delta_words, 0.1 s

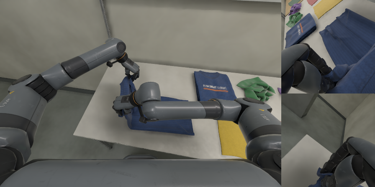R -93 491 225, -11 99 3, -98 -11 17, 2, tips 14 32 123, 24 49 124, 6 53 126, -13 48 121. L -57 495 460, -12 99 1, -98 -12 14, 0, tips 14 -40 123, 24 -52 125, 6 -55 125, -13 -47 121. Base. Head 0 55. Camera 1506, 0 82 57, 100 0 0

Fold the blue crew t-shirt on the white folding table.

R left 3 up 1 near 1 ccw 1 close 2t509543477i498476486m500483491r500499500 L left 5 near 1 ccw 1t509460477i498525487m500514493r499500500 B500500493
